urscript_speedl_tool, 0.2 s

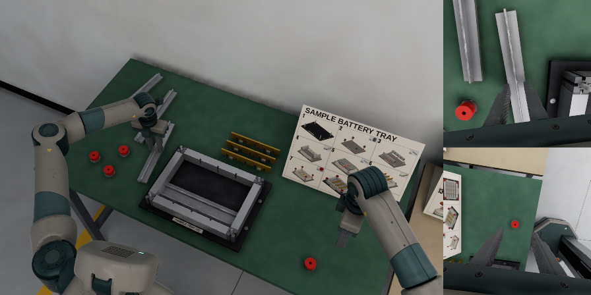R 299 1128 509, 0 100 0, -45 0 -89, 60. L -309 1423 1017, 0 100 0, 95 0 -30, 30. Base. Camera 1455, -3 81 58, 100 3 0

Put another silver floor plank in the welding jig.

speedl(in_tool([0.000, 0.000, 0.000, 0.00, 0.00, 0.00]), a=5) # right
rq_move(135) # right
speedl(in_tool([0.003, -0.001, 0.015, 0.00, 0.00, 0.00]), a=5) # left
rq_move(196) # left
set_base([0.000, 0.000, 0.00])
